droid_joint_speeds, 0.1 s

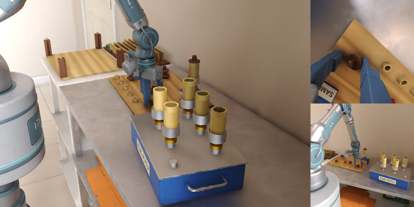R joints -14 46 107 -4 26 -22, 547 121 25, 3 -3 -100, -64 77 -4, 52. Torso joints 209. Base. Camera 456 -1042 572, 9 90 -43, 99 -10 -1

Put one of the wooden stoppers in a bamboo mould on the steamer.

[0.06, 0.00, -0.04, 0.55, 0.15, -0.54, 0.42, 0.000, 0.000, 0.000, 0.00]
